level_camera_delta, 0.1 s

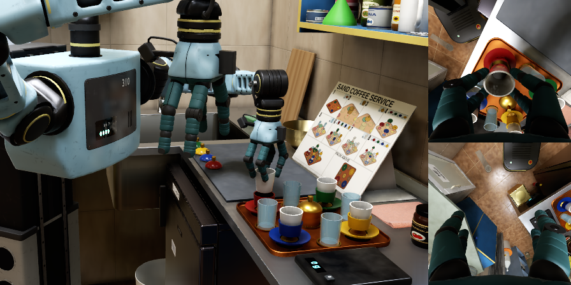R -19 191 731, 0 100 0, 37 0 93, 112, tips 19 -66 131, 19 66 131, -19 66 131, -19 -66 131. L 139 413 1236, 0 100 0, 68 0 73, 32, tips 19 24 131, 19 -24 131, -19 -24 131, -19 23 131. Base. Camera 526, 1 27 96, 100 -3 0

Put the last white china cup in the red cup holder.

R500500500t500500500i500500500m500500500r500500500 L500507500500500500485t500491498i500514496m500514496r500487496 B500500500
